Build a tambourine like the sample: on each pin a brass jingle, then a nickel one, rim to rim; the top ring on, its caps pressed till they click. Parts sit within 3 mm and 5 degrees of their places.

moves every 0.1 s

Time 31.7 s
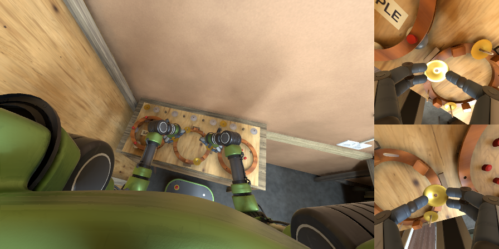C564 R534716325500600499587500451031t500477629i512524631m488524631e557654230 L481716338500600500591500542031t500524629i512476631m488476631e445653247

hold
hold
L500500499
L500501500
hold
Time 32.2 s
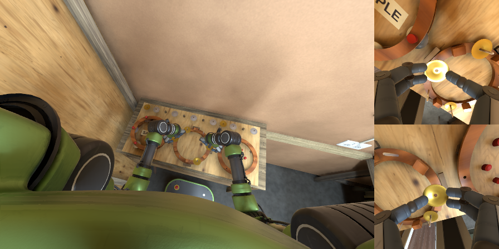C564 R534716325500600499587500451031t500477629i512524631m488524631e557654231 L481716338500600500591500542031t500524629i512476631m488476631e445653247

hold
hold
R500501499 L500500499
R501503498 L500503499
R501508498 L500508499
R501511498 L500511499
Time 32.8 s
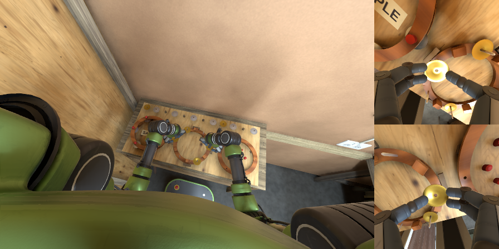C564 R535717325500600499587500451031t500477629i512524631m488524631e557654231 L481717338500600500591500542031t500524629i512476631m488476631e445653247

R500509499 L500509499
R500505499
hold
L500500499
hold
hold
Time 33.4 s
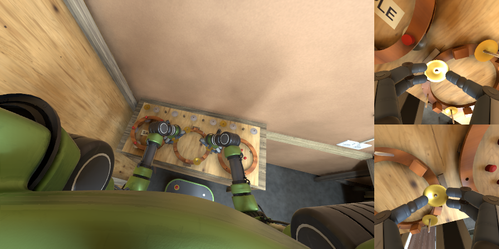C564 R535719325500600499587500451031t500477629i512524631m488524631e557655231 L481719338500600500591500542031t500524629i512476631m488476631e445653248

R500509499 L500509499
R500518499 L500518499i500504498m500502500
R500524499 L500523499
R500522499t500503499i500497500m500498500 L500522500t500498499i500503498
R500514499t500501500i500499500m500499500 L500515499t500499500i500501500m500501500
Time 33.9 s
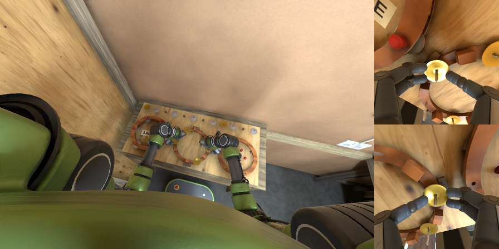C564 R535727325500600499587500451031t500477629i512524631m488524631e557655232 L481727339500600500591500542031t500525629i512476631m488477631e446653249

R500507499t500499500i500501500m500501500 Lt500501500i500499500m500499500
Rt500498500i500502500m500503500 Lt500502500i500497500m500497500
Rt500496500i500504500m500504500 Lt500504500i500496500m500496500
Rt500495500i500505500m500505500 Lt500505500i500495500m500495500
Rt500494500 Lm500496500
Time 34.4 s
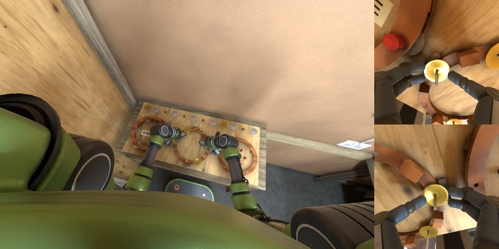C564 R535728325500600499587500451039t500472629i512529631m488528631e557655232 L481728338500600500591500542040t500529630i512471631m488472631e446653249

Lt500503500
hold
hold
R500498499 L500497499
R500490499 L500485499
R500480499 L498470500
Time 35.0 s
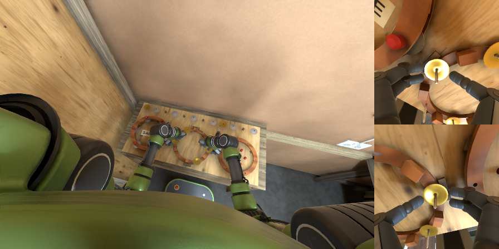C564 R535726325500600499587500451044t500469629i512530631m488530631e557655232 L481726339500600500591500542044t500531630i512470631m488471631e446653249

R500468500 L493457507
R502460503 L485453516
R508462512500498499500 L474465531500498500500
R515469523500496499500 L465480542500496500500
R521482533500494500500 L459493550500495500500
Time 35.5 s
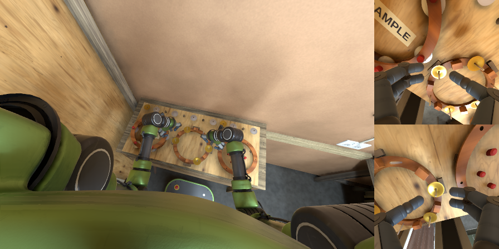C563 R537713328500600500588500453044t500469629i512530631m488530631e557655234 L474712347501600500590499544044t500531630i512470631m488470631e448654254

R524491539500493500500 L456498553500495501500
R526497542500493500500 L455499553500495501500
R526499542500493500500 L455499552500495501500
R527499542500493500500 L456499552500495500500
R527499541500493500500 L456499551500496500500
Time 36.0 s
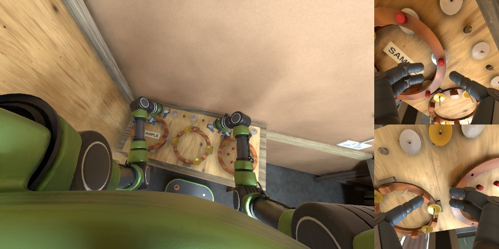C564 R547712345500600500592500462044t500469629i512530631m488530631e558654252 L456712369500600500587500550044t500531630i512470631m488470631e449654274

R527499541500493500500 L456499552500495501500
R527499541500493500500 L455498552501495501500
R526499539500492500500 L456498552501495501500
R524500537501491500500 L456499551501496500500
R521507531501493499500 L459503549500496500500
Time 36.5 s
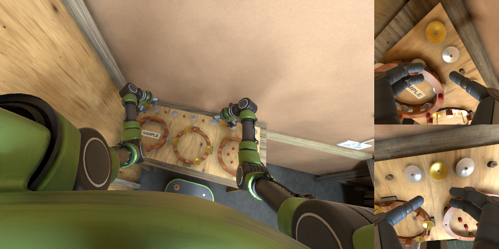C564 R558712361499600499596500472044t500469629i512530631m488530631e562648272 L438712390500600500583500556044t500531630i512470631m488470631e442649296

R517514526 L463507543500496500500
R511518516 L473514531
R507517508 L484519517
R503511502 L493516506
hold
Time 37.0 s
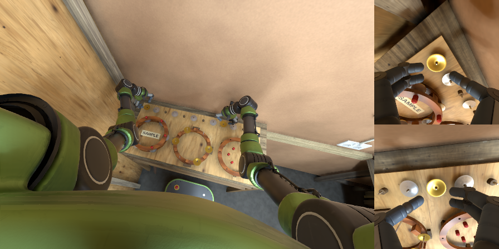C564 R563718368500600499597499476044t500469629i512530631m488530631e565644280 L427718403501600499581500558044t500531630i512470631m488470631e436641312

hold
L501499499
hold
hold
hold
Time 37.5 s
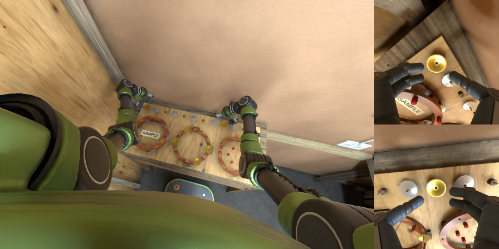C564 R563718369500600500597499476044t500469629i512530631m488530631e565644281 L427719403500600500581500559044t500531630i512470631m488470631e436641312

hold
L501498499
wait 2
R500510498 L502509498
R499520498 L502519498
R499526497 L502525498
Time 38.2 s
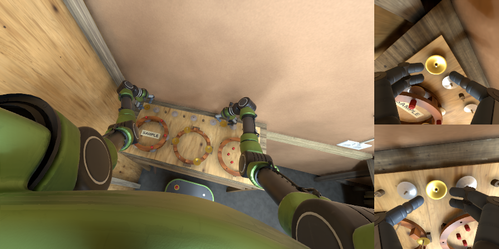C564 R563722369500600500597500476044t500469629i512530631m488530631e565643282 L427722403500600500581500559044t500531630i512470631m488470631e436640313

R499524498 L501522499
R500516498 L501515498
hold
hold
Rt500504501i500496500m500495500 Lt500496500i500505500m500505500
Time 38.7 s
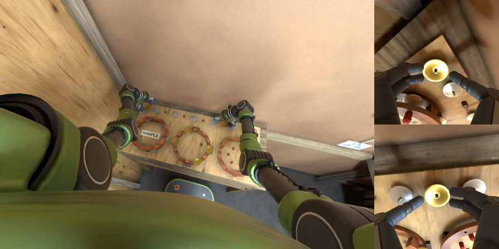C564 R562728368500600500597499476044t500469629i512530631m488529631e565642284 L427727403500600500581500559044t500531630i512470631m488471631e435638315

Rt500512501i500488500m500488500 Lt500488500i500512500m500512500
Rt500512500i500488500m500488500 Lt500488500i500512500m500512500
Rt500507500m500491500 Lt500488500i500499500m500512500
Rt500501498i500500498m500500498 L501500499t500499498i500502498m500501498
Rt500503496i500499497m500499497 Lt500497496i500503497m500503497
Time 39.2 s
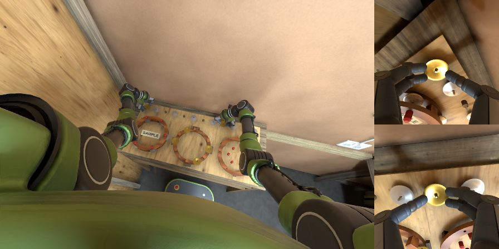C564 R562727369500600500597500476031t500475631i512523632m488522632e565642284 L427727403500600500581500559031t500524632i512475632m488477633e435638316

R500500499 L500499499t500497496
R500494499t500503498i500499499 L501485499
R500486499 L502470497
R500477498 L507456490
R500471498 L514453479
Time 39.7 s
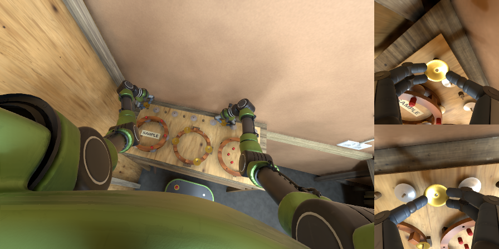C564 R562723368500600500597500476031t500476629i512525630m488523630e565643282 L428718402500600500581500559031t500525629i512475630m488477631e436641311

R497467496 L523465464500501501500
R493466495 L532480451500503500500
R488473492500497501500 L537493444500504500500
R485482491500495501500 L539498441500504500500
R482490490500491500500 L539499441500503500500
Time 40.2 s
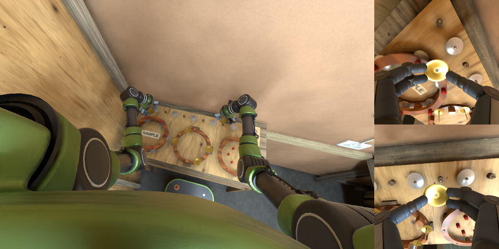C564 R558712367500600500598500479031t500476629i512525630m488523630e563646278 L441711382500600501583500555031t500525629i512475630m488477631e444651290

R479495489500489500500 L539499441499503500500
R475498486499488500500 L539499441499503500500
R471499484499488500500 L538500442499503500500
R468499483500487500500 L538500442500503499500
R468499483500487500500 L538500442500503499500
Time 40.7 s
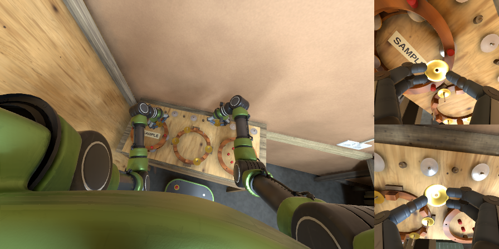C564 R547711361501600500600499496031t500476629i512525630m488523630e559647275 L457711359500600500586500552031t500525629i512475630m488477631e449655265

R468500482500487501500 L538499441500503499500
R468499483500487501500 L538499441500503500500
R467500483500487501500 L538500441500504500500
R468500484500487500500 L538500442
R473500486500487500500 L538500442499503499500
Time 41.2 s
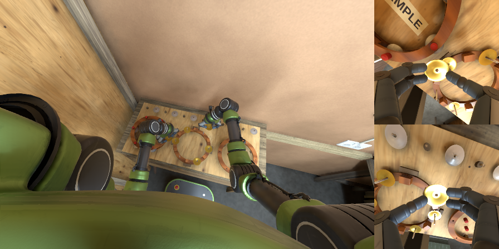C564 R534711355500600500599500515031t500476629i512525630m488523630e555649272 L473711335499600500588500548031t500525629i512475630m488477631e447652243

R479500488500488500500 L538500442500503499500
R484504491 L537500443500504499500
R485509492 L535502446
R489512493 L527508459
R493512495500499500500 L518514473500501499500
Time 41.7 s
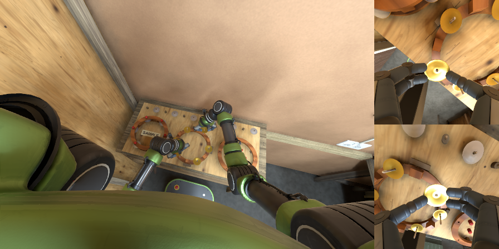C564 R527714352500600500597500523031t500476629i512525630m488523630e553649271 L487713314500600501590500544031t500525629i512475630m488477631e432646231

R498508498 L509513486
hold
L501503497
hold
hold
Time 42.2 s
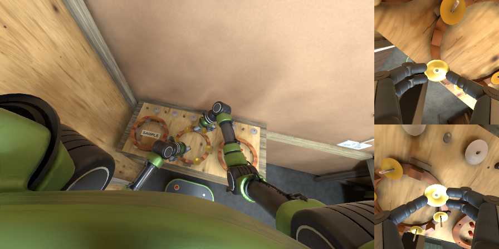C564 R527716351500600500597500524031t500476629i512525630m488523630e553649271 L489716312500600500590500544031t500525629i512475630m488477631e429646231

L500499499
R500500498 L500500499
R500502498 L500501499
R501505497 L500505499
R501509497 L500511499
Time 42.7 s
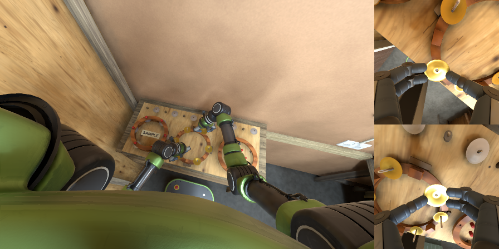C564 R527717351500600500597500524031t500476629i512525630m488523630e553649270 L489717312500600500590500544031t500525629i512475630m488477631e429646231

R501510498 L500512499
Li500503500
hold
hold
hold
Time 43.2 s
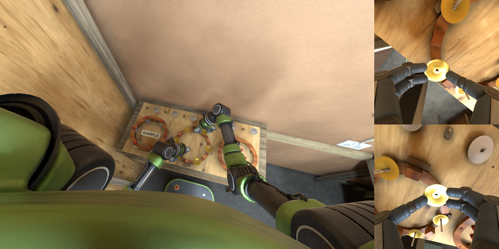C564 R527719351500600500597500524031t500476629i512525630m488523630e553649271 L489719312500600500590500544031t500525629i512475631m488477631e429646231

Rt500501500m500497499
L500500499
hold
hold
R500509499 L500510499
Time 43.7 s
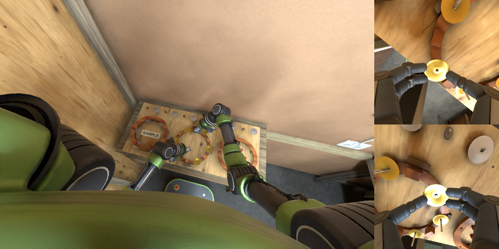C564 R527719351500600500597500524031t500475629i512524630m488523630e553649271 L489720312500600500590500544031t500525629i512475631m488477631e429646231

R500518499 L500519499
R500523499 L500524498
R500521499m500498499 L500522499t500497499i500502500m500502499
R500514499t500501500i500499500m500499500 L500514499t500499500i500501500m500501500
R500507499t500499500i500501500m500501500 L500507499500500500500t500501500i500499500m500499500
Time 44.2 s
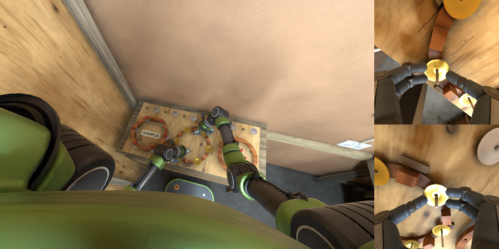C564 R527727351500600500597500524031t500475629i512524630m488523630e553648272 L489728312500600500590500544032t500525629i512475631m488477631e430647233

Rt500498500i500503500m500503500 Lt500502500i500498500m500497500
Rt500496500i500504500m500504500 Lt500504500i500496500m500496500
Rt500495500i500505500m500505500 Lt500505500i500495500m500495500
Rm500505500 Lt500505500m500495500
Lt500503500
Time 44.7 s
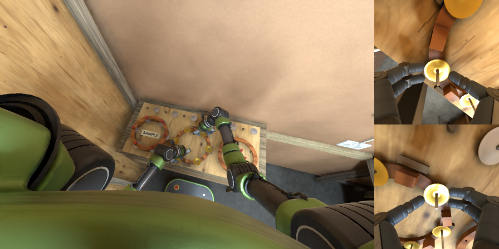C564 R527728351500600500597500524042t500470629i512529630m488528630e553648273 L489728312500600500590500544043t500530629i512470631m488471631e430647233

Rt500499500
Rt500499500
R500497499 L500497499
R500484499 L500486499
R502469499 L500472500
R511457500500501500500 L499459508
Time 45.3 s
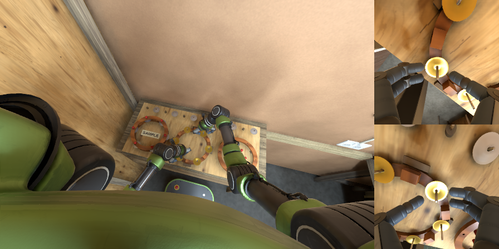C564 R527722351500600500597500524044t500469629i512530630m488530630e553649271 L489723312500600500590500544044t500531629i512470631m488470631e430647232

R524454500500502500500 L498453517
R541466501500506500500 L496463534500501500500
R555482502500509500500 L494478549500502501500
R564494504499512500500 L493492561500503501500
R569499505499512500500 L491497565
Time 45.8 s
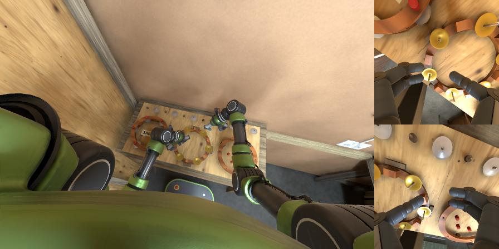C564 R544711352500600500599500515044t500469629i512530630m488530630e558650269 L487712327500600500591500542044t500531629i512470631m488470631e439650239

R571499505500512500500 L491499566500502500500
R572499504500512499500 L490499565500502500500
R572499502500512499500 L491499564500502500500
R571499502500512499500 L491499564500502500500
R571499503500511499500 L491499564501502500500
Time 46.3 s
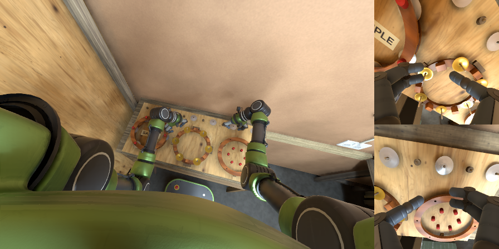C564 R576711354500600500600500496044t500469629i512530630m488530630e566648271 L483712356500600499592500539044t500531629i512470631m488470631e449655262

R572499504500511499500 L491499565501502500500
R572500504500511499500 L491499565501502500500
R571500504500512500500 L491499564500502500500
R566502503500511500500 L491503560500502501500
R558506502500510499500 L492508553501502500500
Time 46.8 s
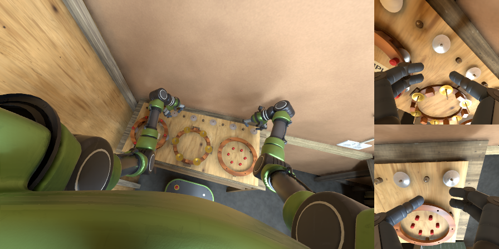C564 R602712356499600499598501482044t500469629i512530630m488530630e579643278 L479712380500600499593500537044t500531629i512470631m488470631e452652288

R541515501500507499500 L494515538
R524521500 L496519521501501500500
R510517499 L498516508
hold
L499502500
